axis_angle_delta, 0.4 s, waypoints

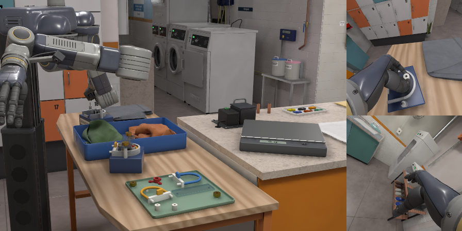R 82 -627 425, 0 -34 -94, 14 -93 34, 96, tips 15 -12 123, 21 106 124, 4 106 125, -13 107 122, -28 104 102. L 33 780 143, 30 29 -91, 70 -72 0, 7, tips 16 -31 124, 16 -60 125, 6 -45 63, -10 -43 56, -22 -42 51. Base. Camera 451 -1596 699, 0 97 -26, 100 1 1

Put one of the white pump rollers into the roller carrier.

right position: 0.0 0.0 0.0; rotation: 0.99 -0.12 -0.04 0.1
left position: -0.1 0.0 -1.1; rotation: 0.62 0.02 0.78 0.7; gripper: 0.0; thumb: 0.0 -0.7 -0.2; index: 0.1 0.7 -0.2; ring: 0.0 0.0 0.0; little: 0.0 0.0 0.0
base: 0.0 0.0 0.0
